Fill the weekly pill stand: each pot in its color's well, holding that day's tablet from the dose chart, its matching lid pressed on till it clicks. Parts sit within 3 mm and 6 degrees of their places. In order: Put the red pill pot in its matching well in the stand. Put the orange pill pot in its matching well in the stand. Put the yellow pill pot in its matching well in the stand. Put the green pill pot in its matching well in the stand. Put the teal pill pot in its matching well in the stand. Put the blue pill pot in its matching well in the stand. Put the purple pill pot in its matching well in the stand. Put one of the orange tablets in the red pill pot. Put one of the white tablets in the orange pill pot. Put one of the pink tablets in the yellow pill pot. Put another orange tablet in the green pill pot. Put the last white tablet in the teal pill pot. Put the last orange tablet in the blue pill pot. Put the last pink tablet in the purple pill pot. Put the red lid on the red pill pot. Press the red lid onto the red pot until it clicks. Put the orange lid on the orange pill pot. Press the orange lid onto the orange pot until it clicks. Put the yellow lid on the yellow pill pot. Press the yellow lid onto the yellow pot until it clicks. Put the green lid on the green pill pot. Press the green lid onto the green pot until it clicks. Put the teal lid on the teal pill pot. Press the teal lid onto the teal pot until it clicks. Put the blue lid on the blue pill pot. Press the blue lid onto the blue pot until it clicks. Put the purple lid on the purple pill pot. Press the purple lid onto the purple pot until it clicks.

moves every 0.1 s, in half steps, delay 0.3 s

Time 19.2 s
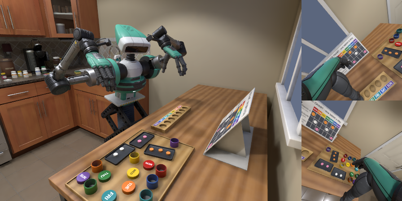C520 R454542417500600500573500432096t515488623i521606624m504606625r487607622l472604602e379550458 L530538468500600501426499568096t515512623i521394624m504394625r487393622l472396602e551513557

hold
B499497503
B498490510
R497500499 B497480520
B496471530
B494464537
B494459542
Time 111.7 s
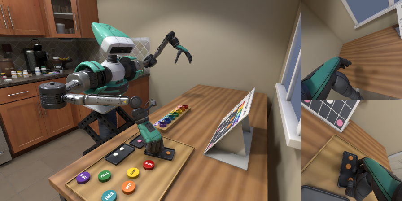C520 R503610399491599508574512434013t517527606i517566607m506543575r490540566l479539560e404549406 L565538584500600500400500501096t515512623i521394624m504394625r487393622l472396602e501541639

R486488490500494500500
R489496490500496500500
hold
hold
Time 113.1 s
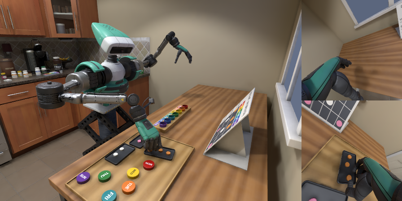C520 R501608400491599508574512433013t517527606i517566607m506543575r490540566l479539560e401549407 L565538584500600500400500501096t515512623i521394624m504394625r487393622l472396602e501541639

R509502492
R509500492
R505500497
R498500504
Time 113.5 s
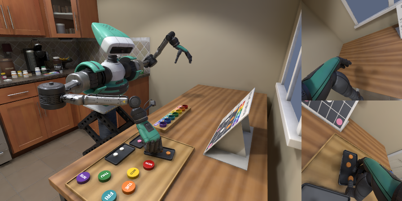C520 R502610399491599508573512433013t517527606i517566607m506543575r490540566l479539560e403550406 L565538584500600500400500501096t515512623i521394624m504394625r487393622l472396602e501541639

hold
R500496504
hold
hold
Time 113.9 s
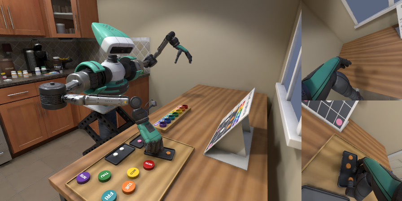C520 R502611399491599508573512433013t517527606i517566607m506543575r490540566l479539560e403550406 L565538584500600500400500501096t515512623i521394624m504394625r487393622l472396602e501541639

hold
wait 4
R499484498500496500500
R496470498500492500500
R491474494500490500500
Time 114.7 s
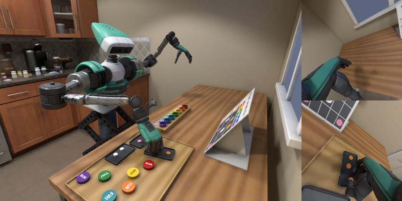C520 R503610399491599508573512433013t517527606i517566607m506543575r490540566l479539560e404550406 L565538584500600500400500501096t515512623i521394624m504394625r487393622l472396602e501541639

R488488489500492500500
R491496489500496500500
R495498496500498500500
hold
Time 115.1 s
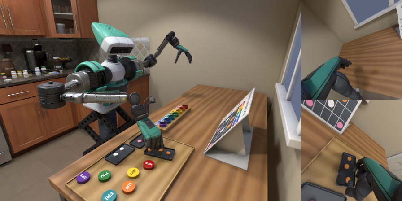C520 R502606399490599508576512437013t517527606i517566607m506543575r490540566l479539560e402549407 L565538584500600500400500501096t515512623i521394624m504394625r487393622l472396602e501541639

hold
R500500500
hold
hold
R500510512500508500500
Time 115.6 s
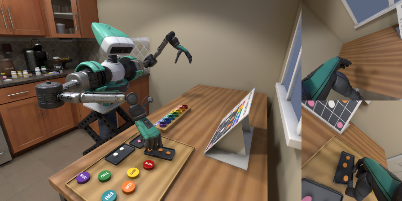C520 R500605397490599508578512438013t517527606i517566607m506543575r490540566l479539560e400549407 L565538584500600500400500501096t515512623i521394624m504394625r487393622l472396602e501541639

R499520522500514500500e506496499
R501522516500510500500
R501516506
R503512498
R509504492
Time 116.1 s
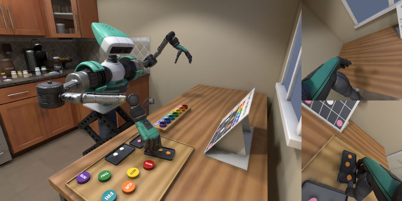C520 R501609400491599508573512433013t517527606i517566607m506543575r490540566l479539560e402548407 L565538584500600500400500501096t515512623i521394624m504394625r487393622l472396602e501541639

R510502489
R509500492
R503500498
R498500501
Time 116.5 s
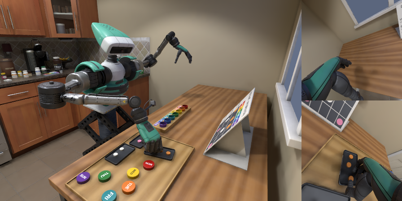C520 R502610399491599508573512433013t517527606i517566607m506543575r490540566l479539560e403549407 L565538584500600500400500501096t515512623i521394624m504394625r487393622l472396602e501541639

R498498504
R500496504
R502496503
hold
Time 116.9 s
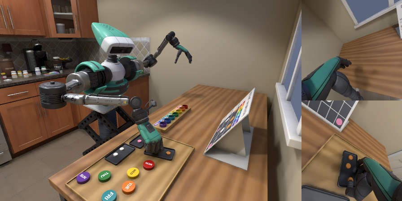C520 R502611399491599508573512433013t517527606i517566607m506543575r490540566l479539560e404549406 L565538584500600500400500501096t515512623i521394624m504394625r487393622l472396602e501541639

hold
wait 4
R500490500500514500500
R502482499500526500500
R511482498500530500500
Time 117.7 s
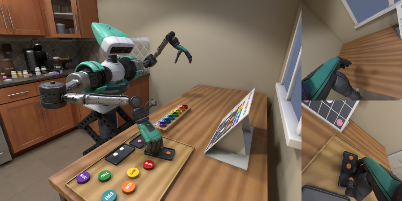C520 R503610399491599508573512433013t517527606i517566607m506543575r490540566l479539560e404549406 L565538584500600500400500501096t515512623i521394624m504394625r487393622l472396602e501541639

R519486497500530500500
R525494498500530500500
R522498498500530500500
R518500498498528501500
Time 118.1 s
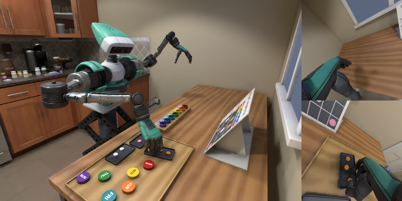C520 R504607399492599510562512423013t517527606i517566607m506543575r490540566l479539560e406548406 L565538584500600500400500501096t515512623i521394624m504394625r487393622l472396602e501541639

R513500499498526501500
R507500500500518500500
hold
R500500500
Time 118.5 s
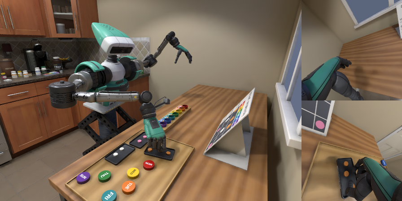C520 R508607399495599511543512411013t517527606i517566607m506543575r490540566l479539560e415548406 L565538584500600500400500501096t515512623i521394624m504394625r487393622l472396602e501541639

hold
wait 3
R511510503
R521518503e523498502
R515522502
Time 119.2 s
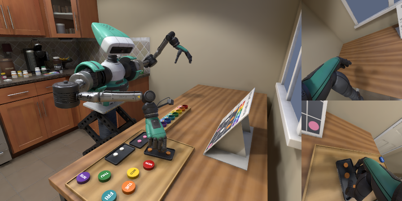C520 R510607399496599511536512408013t517527606i517566607m506543575r490540566l479539560e417548406 L565538584500600500400500501096t515512623i521394624m504394625r487393622l472396602e501541639

R506518501
R498514501
R497508499
hold
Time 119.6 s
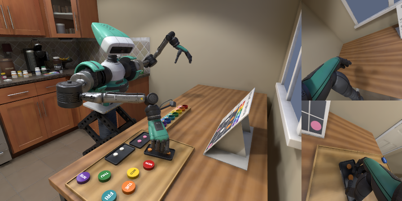C520 R512610399495599511536512408013t517527606i517566607m506543575r490540566l479539560e421548406 L565538584500600500400500501096t515512623i521394624m504394625r487393622l472396602e501541639

hold
Rt500503500i500498501
Rt500505500i500496501
hold
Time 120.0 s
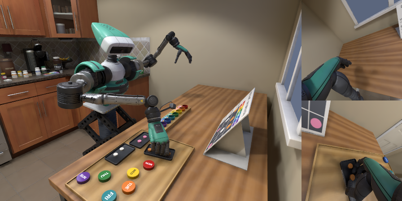C520 R512612399496599511536512408012t517527606i517566607m506543575r490540566l479539560e421549406 L565538584500600500400500501096t515512623i521394624m504394625r487393622l472396602e501541639

Rt500503500i500495500
Rt500502500i500495500
Rt500498500i500499500
Rt500500499i500499499m500500498r500500498l500500499
Rm500500497r500500497l500500497
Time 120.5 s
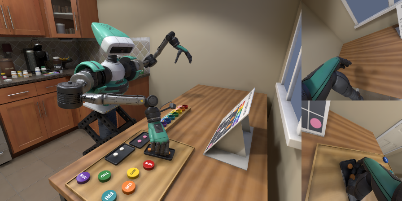C520 R512612399496599511536512408006t517532606i518562608m506543575r490540566l479539560e421549406 L565538584500600500400500501096t515512623i521394624m504394625r487393622l472396602e501541639

Rt500502499i500497499m500500497
Rm500500497r500500497l500500497
Rm500500497r500501498l500501498
Rr500501498
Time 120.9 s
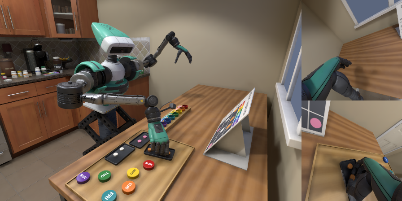C520 R512612399496599511536512408006t517531606i518561607m506543573r490540565l479539559e421549406 L565538584500600500400500501096t515512623i521394624m504394625r487393622l472396602e501541639

hold
R501496502500498500500
R502472503500490500500
R505446511500482500500
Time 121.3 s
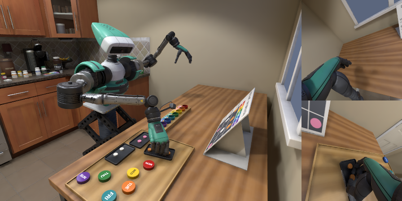C520 R512612399496599511536512408006t517531606i518561608m506543569r490541562l478540555e421549406 L565538584500600500400500501096t515512623i521394624m504394625r487393622l472396602e501541639

R514436538500478500500
R528440567500476500500
R538462590501476502500e542482507
R542484601500478500500e551486510
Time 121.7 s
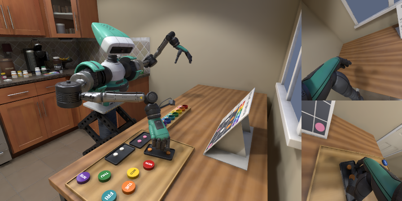C520 R513606400495599511543512410006t517531606i518561608m506543569r490541561l478540555e419548406 L565538584500600500400500501096t515512623i521394624m504394625r487393622l472396602e501541639

R543498603500478500500e555492513
R543500603500476500500e560494517
R542500604500476500500e562498520
R543500605502478499500e565498525
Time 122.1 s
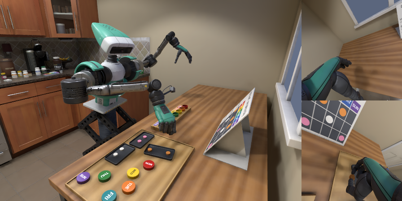C520 R520598418493599510558512419006t517532606i518561608m506543569r490541561l478540555e427544408 L565538584500600500400500501096t515512623i521394624m504394625r487393622l472396602e501541639

R543502605502478499500e566500530
R543500603502478499500e567498536
R543500603500476500500e569496542
R542504604500476500500e566500546
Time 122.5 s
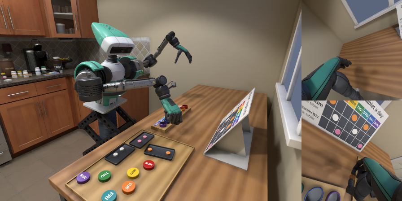C520 R530598441491599508571512430006t517532606i518561608m506543569r490541561l478540555e441543412 L565538584500600500400500501096t515512623i521394624m504394625r487393622l472396602e501541639

R542504604502478499500e564504549
R542504604502478499500e563506555
R542506604502476499500e558502558
R542506604502478499500
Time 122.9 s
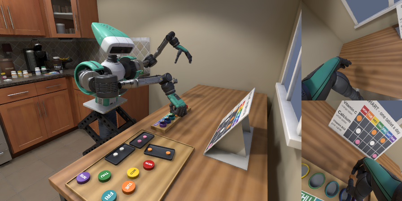C520 R540599463489599506582512444006t517532606i518561608m506543569r490541561l478540555e456543421 L565538584500600500400500501096t515512623i521394624m504394625r487393622l472396602e501541639

R542506604502478499500
R542506604502478499500
R541506599499478498500
R538506594501476497500e537504574
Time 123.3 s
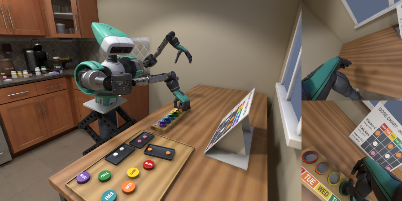C520 R549600486488599505590513459006t517532606i518561608m506543569r490541561l478540555e470544434 L565538584500600500400500501096t515512623i521394624m504394625r487393622l472396602e501541639

R530504573501476497500
R522500550501478497500
R512498526502488499500
hold
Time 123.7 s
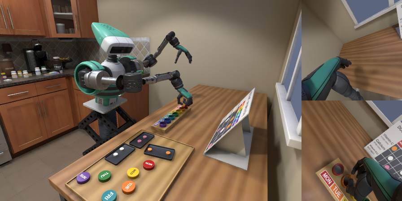C520 R559602510487599503597513478006t517532606i518561608m506543569r490541561l478540555e481546454 L565538584500600500400500501096t515512623i521394624m504394625r487393622l472396602e501541639

R499500498
hold
hold
hold
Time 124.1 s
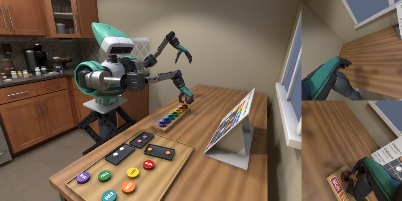C520 R561602515487599502598513485006t517532606i518561608m506543569r490541561l478540555e482547457 L565538584500600500400500501096t515512623i521394624m504394625r487393622l472396602e501541639

hold
R503504508
R507510515
R505514511
R500512504t500501500
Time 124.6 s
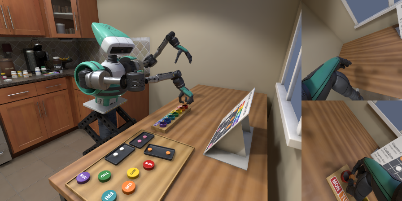C520 R561602515488599502598513485006t517532606i518561608m506543569r490541561l478540555e482547456 L565538584500600500400500501096t515512623i521394624m504394625r487393622l472396602e501541639

R500506500t500501500i500499500e500512500
Rt500499500i500501500
Ri500502500
Rt500497500i500503500
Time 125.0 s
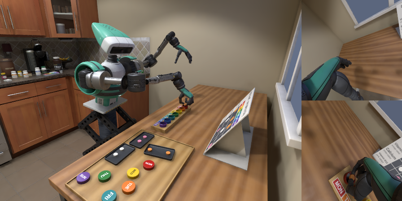C520 R562605517487599502598513485006t517531607i518561608m506543569r490541561l478540555e483548459 L565538584500600500400500501096t515512623i521394624m504394625r487393622l472396602e501541639

Rt500496500i499505500m500500502r500500502l500500501
Rt500497500m500500503l500500502
Rm500500504r500499503
Rm500500503r500500502l500500502
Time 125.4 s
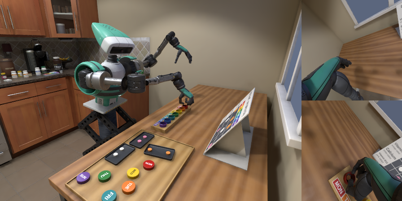C520 R562604516488599502598512485009t517529607i518564608m506543569r490541561l478540555e483550459 L565538584500600500400500501096t515512623i521394624m504394625r487393622l472396602e501541639

Rr500500502
Rm500500501
hold
Rl501499501
R499498498
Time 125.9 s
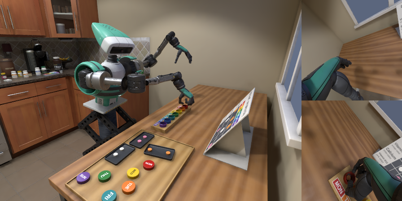C520 R562605516488599502598512485013t517527607i517567608m506543573r490541565l478540558e483550459 L565538584500600500400500501096t515512623i521394624m504394625r487393622l472396602e501541639

R494488494r500500501
R487480482500498500500
R468484456
R449492430500496500500
R438496416500496500500e451494403
R436498413500494500500e443492406
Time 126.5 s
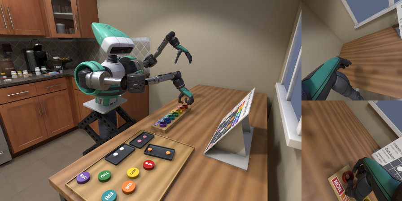C520 R560602514488599502598512486013t517527607i517567608m506543574r490541566l479539559e480548452 L565538584500600500400500501096t515512623i521394624m504394625r487393622l472396602e501541639

R436498413500494500500e434496409
R433500412498494501500e429500417
R433500412498492501500e421500422
R433500412499492503500e415500428
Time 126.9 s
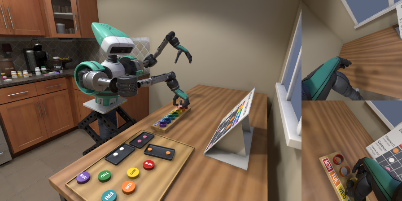C520 R548601498489599502599512488013t517527607i517567608m506543574r490541566l479539559e472547437 L565538584500600500400500501096t515512623i521394624m504394625r487393622l472396602e501541639

R435500411499492503500e410500436
R435500411499490503500e407502445
R436500413500490500500e399502452
R434502414500492500500e395502460
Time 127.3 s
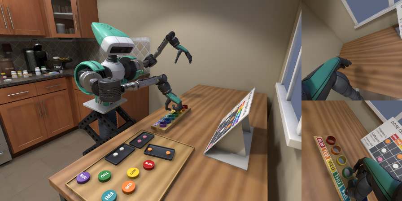C520 R532602477488599501599512494013t517527607i517567608m506543574r490541566l479539559e450548416 L565538584500600500400500501096t515512623i521394624m504394625r487393622l472396602e501541639

R433504412499492503500e394502470
R433502412499490503500e393502480
R434502414500490500500e391502488
R434506414500490500500e397502498
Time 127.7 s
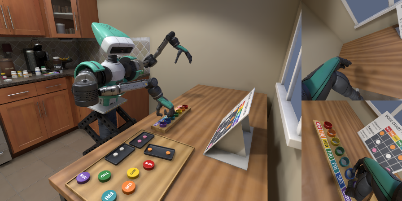C520 R519602461489599500599511500013t517527607i517567608m506543574r490541566l479539559e432548409 L565538584500600500400500501096t515512623i521394624m504394625r487393622l472396602e501541639

R436506413499490503500
R436504413499492503500
R434506414501492502500
R435506416500492500500
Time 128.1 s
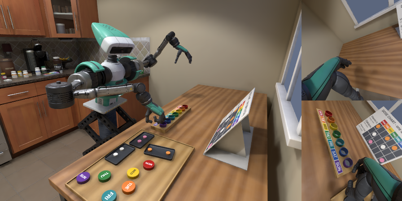C520 R505603442489599499599511507013t517527607i517567608m506543574r490541566l479539559e408549406 L565538584500600500400500501096t515512623i521394624m504394625r487393622l472396602e501541639

R434506414498492501500
R434506414500494500500
R436506413500494500500
R437506414499494503500e456502520
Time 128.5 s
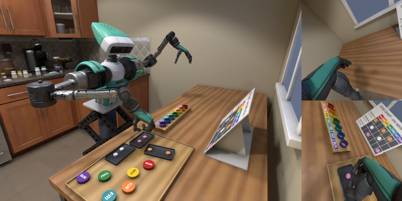C520 R490604423488599498598512513013t517527607i517567608m506543574r490541566l479539559e389549410 L565538584500600500400500501096t515512623i521394624m504394625r487393622l472396602e501541640

R439506418499496503500e467508516
R442506423500496500500
R454502439
R466504457
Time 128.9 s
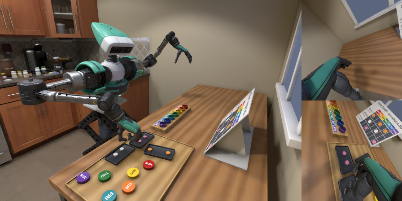C520 R476605404488599498598512518013t517527607i517567608m506543574r490541566l479539559e377548415 L565538584500600500400500501096t515512623i521394624m504394625r487393622l472396602e501541639

R483502477
hold
hold
hold
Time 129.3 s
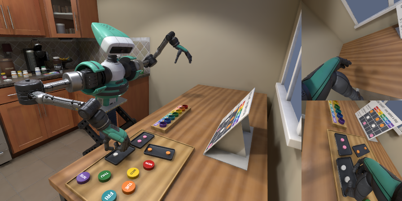C520 R465607390488599498597512519013t517527607i517567608m506543574r490541566l479539559e372549418 L565538584500600500400500501096t515512623i521394624m504394625r487393622l472396602e501541639

hold
hold
hold
R496510509
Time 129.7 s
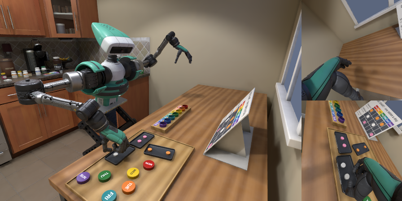C520 R465607390488599497597512519013t517527607i517567608m506543574r490541566l479539559e372549418 L565538584500600500400500501096t515512623i521394624m504394625r487393622l472396602e501541639

R496520517
R496522512
R499520506
R500514500
R502508499
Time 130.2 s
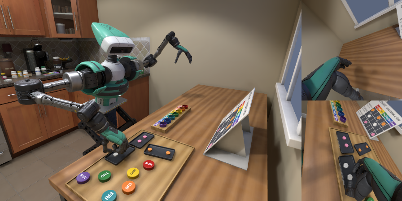C520 R464610392488599498597512519013t517527607i517567608m506543574r490541566l479539559e371549418 L565538584500600500400500501096t515512623i521394624m504394625r487393622l472396602e501541639

hold
hold
Rt500503500i500497500
Rt500505500i501495500
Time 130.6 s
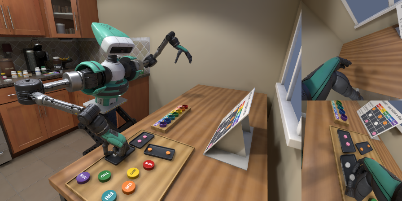C520 R464612392488599497597512519013t517527607i517567608m506543574r490541566l479539559e371549418 L565538584500600500400500501096t515512623i521394624m504394625r487393622l472396602e501541639

hold
Ri501495500
Rt500502500i500495500
Rt500498500i500499500
Rt500500499i500499499m500500499r500500498l500500499
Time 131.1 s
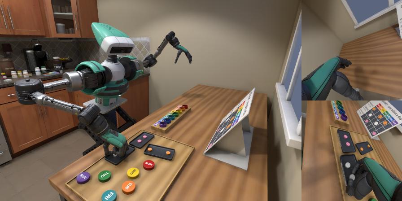C520 R464612392488599498597512519006t517531607i518562608m506543574r490541566l479539559e371549418 L565538584500600500400500501096t515512623i521394624m504394625r487393622l472396602e501541639

Rm500500498r500500497l500500498
Rt500502499i500497499m500500497l500500497
Rm500500497r500500497
hold
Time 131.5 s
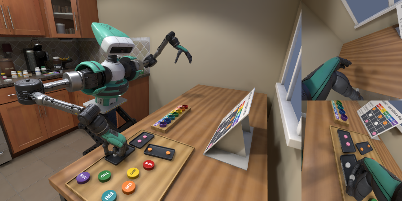C520 R464612392488599497597512519007t517530606i518561608m506543573r490541565l479539559e371549418 L565538584500600500400500501096t515512623i521394624m504394625r487393622l472396602e501541639

Rm500501498r500501498l500501499
hold
R500496500
R501474502
R504448507
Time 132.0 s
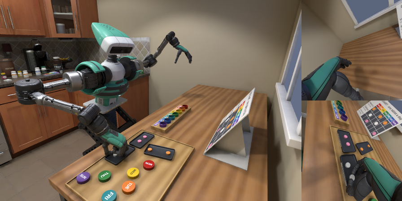C520 R464612392488599497597512519006t517531607i518561608m506543570r490541562l478540556e371549418 L565538584500600500400500501096t515512623i521394624m504394625r487393622l472396602e501541639

R520436528500502500500
R538436549500504500500
R554456568500506500500
R563480578500508500500
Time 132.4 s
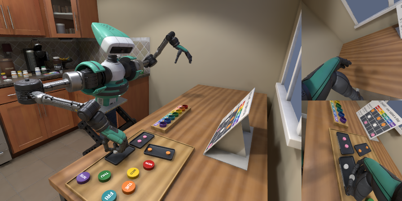C520 R465607393488599498597512519006t518531607i518561608m506544569r490541561l478540555e371549419 L565538584500600500400500501096t515512623i521394624m504394625r487393622l472396602e501541639

R568496582500508500500
R567500583500508500500
R567500583500510500500
R567500583500512500500
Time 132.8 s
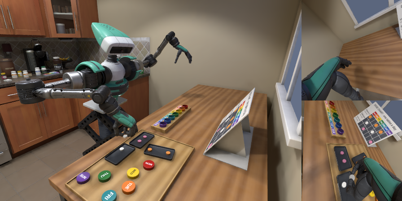C520 R476597406488599498598512515006t518531607i518561608m506544569r490541561l478540555e376548416 L565538584500600500400500501096t515512623i521394624m504394625r487393622l472396602e501541639

R567500583502512499500
R567500583502512499500e586498479
R566500586500512500500e594494484
R567500583499512498500e598494490
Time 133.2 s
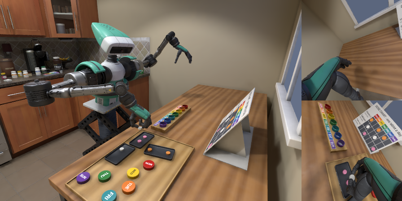C520 R493597427487599499599513507006t518531607i518561608m506544569r490541561l478540555e394549408 L565538584500600500400500501096t515512623i521394624m504394625r487393622l472396602e501541639

R567502583501512497500
R567502583502512499500
R567502583500512500500
R565504584500512500500
